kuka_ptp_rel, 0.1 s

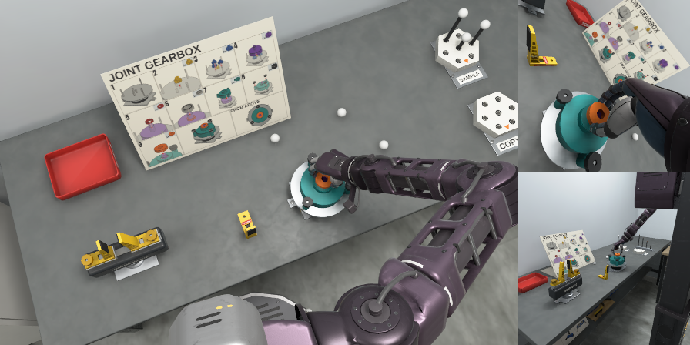R joints 57 63 -114 89 -4 -3 76, 405 -281 125, -1 1 -100, 81 58 0, 36, tips 12 14 104, 20 62 105, 5 64 105, -9 36 47, -18 35 43. Torso joints 926. Base. Camera 111 -36 1207, 31 -9 -95, -28 -96 0

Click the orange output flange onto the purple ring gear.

PTP_REL {A1 -0.14, A2 -0.09, A3 0.15, A4 -0.48, A5 0.00, A6 0.38, A7 -0.02}
GRIP(21.5)
